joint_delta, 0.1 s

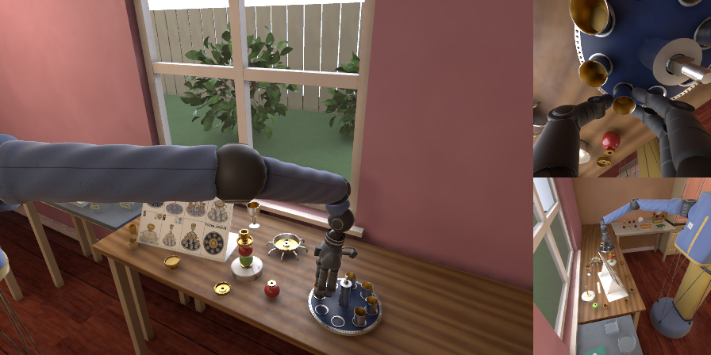R joints 85 54 -120 54 -65 27 -119, 765 -725 58, -11 17 -98, -85 -53 0, 27, tips 0 -25 176, 15 24 178, -15 25 178. Torso joints 871. Base. Camera -63 -1069 898, 75 49 -44, 53 -85 -4

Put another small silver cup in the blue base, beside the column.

R500501500501501499500485t500503499i500499500m500497499 B500500500
